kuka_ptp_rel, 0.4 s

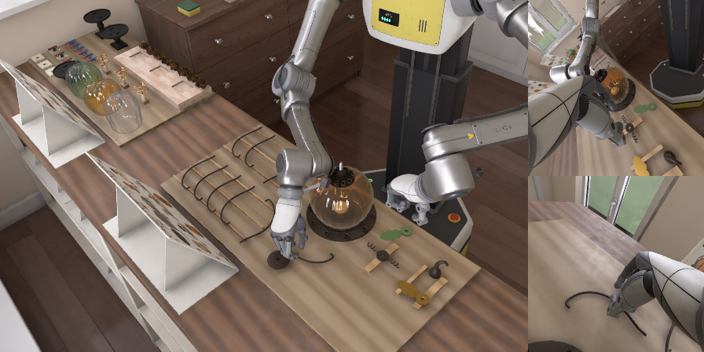R joints 48 6 -49 63 20 -54 54, 749 71 823, -3 23 -97, 99 14 0, 5, tips 17 35 122, 18 67 123, 7 47 80, -11 44 71. L joints 59 64 -58 94 117 -75 -73, 600 288 970, 0 2 -100, 31 95 2, 15, tips 16 -28 122, 18 -73 124, 6 -47 80, -11 -44 71. Torso joints 786. Base. Camera 1386 620 1903, -51 -51 -69, -63 77 -10

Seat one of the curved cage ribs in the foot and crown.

R: PTP_REL {A1 -0.48, A2 -1.57, A3 -0.46, A4 -3.96, A5 -0.68, A6 3.55, A7 -0.05}
R: GRIP(5.1)
L: GRIP(15.5)
